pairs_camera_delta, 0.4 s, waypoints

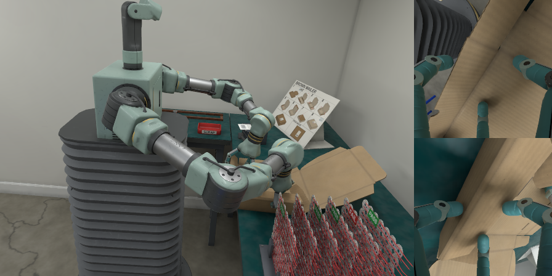R 231 202 1072, -2 66 75, 11 -74 66, 58, tips 0 -37 138, 32 18 139, -31 19 138. L 138 134 1285, -33 83 45, 57 -20 80, 93, tips 0 53 147, 46 -27 147, -49 -29 147. Base. Camera 661, 7 -91 -41

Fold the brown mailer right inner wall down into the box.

R: position x=+2 y=+0 z=-3 rotation rx=-1.3 ry=-0.3 rz=+0.2 grip=-2 thumb thumb_x=+0 thumb_y=+3 thumb_z=+0 index index_x=+0 index_y=+0 index_z=+0 middle middle_x=+0 middle_y=+0 middle_z=+0 | L: position x=+8 y=-36 z=-9 rotation rx=+2.0 ry=-0.2 rz=+0.6 grip=-6 thumb thumb_x=+0 thumb_y=+1 thumb_z=+0 index index_x=+0 index_y=+0 index_z=+0 middle middle_x=+6 middle_y=+7 middle_z=+1 | base forward=+0 left=+0 turn_left=+0.0
